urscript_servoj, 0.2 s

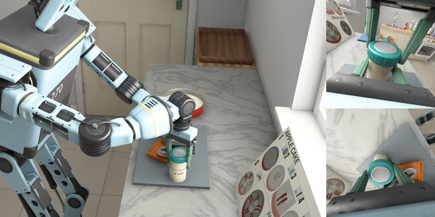R joints 92 15 -72 68 -109 97 158, 576 -102 118, 0 -1 -100, -94 33 0, 68. L joints 61 3 -43 53 -73 53 -84, 578 -101 75, 11 -97 -20, -99 -11 -1, 58. Torso joints 480. Camera 775 -1301 1045, -18 84 -52, 97 23 3
servoj([1.5982, 0.2693, -1.2570, 1.1843, -1.8992, 1.7007, 2.7655]) # right
rq_move(97) # right
servoj([1.0659, 0.0453, -0.7471, 0.9295, -1.2783, 0.9231, -1.4598]) # left
rq_move(120) # left
set_torso([0.480])

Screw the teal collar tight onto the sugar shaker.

servoj([1.5959, 0.2700, -1.2569, 1.1891, -1.8990, 1.7019, 2.7774]) # right
rq_move(67) # right
servoj([1.0675, 0.0467, -0.7491, 0.9309, -1.2806, 0.9196, -1.4490]) # left
rq_move(144) # left
